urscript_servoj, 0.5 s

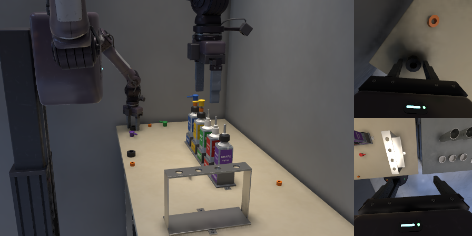R joints 4 136 3 114 -74 44 120, 375 -399 450, 0 0 -100, 0 -100 0, 110. L joints 68 78 -124 59 -37 21 -59, 296 666 15, 0 0 -100, 63 -78 0, 55. Torso joints 817. Base. Camera 131 -1174 634, 21 93 -29, 98 -22 1
servoj([0.0733, 2.3717, 0.0491, 1.9918, -1.2929, 0.7729, 2.0961]) # right
rq_move(0) # right
servoj([1.1887, 1.3630, -2.1631, 1.0214, -0.6520, 0.3700, -1.0216]) # left
rq_move(127) # left
set_torso([0.817])
set_base([0.000, 0.000, 0.0000])

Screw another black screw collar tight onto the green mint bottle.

servoj([1.1913, 1.3613, -2.1634, 1.0171, -0.6594, 0.3750, -1.0249]) # left
rq_move(182) # left
set_base([0.000, 0.000, -0.0003])
